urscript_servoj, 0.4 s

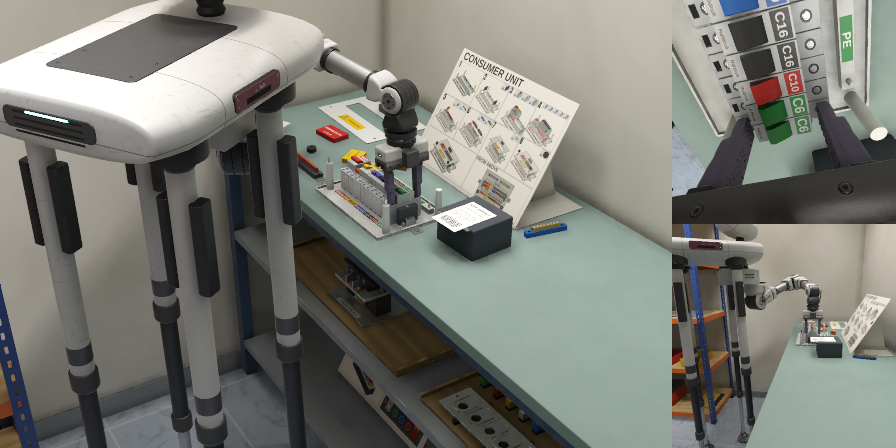R joints -28 107 88 134 75 75 -163, 492 -238 72, -4 -8 -100, 86 -52 0, 57. Torso joints 613. Base. Camera -1208 -1036 1077, 75 43 -50, 48 -87 -3
servoj([-0.4964, 1.8730, 1.5354, 2.3404, 1.3059, 1.3003, -2.8511])
rq_move(123)
set_torso([0.613])
set_base([0.000, 0.000, 0.0000])

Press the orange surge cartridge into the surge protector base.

servoj([-0.5335, 1.8978, 1.4496, 2.3024, 1.2227, 1.3615, -2.7488])
rq_move(134)
set_base([0.000, 0.000, -0.0001])
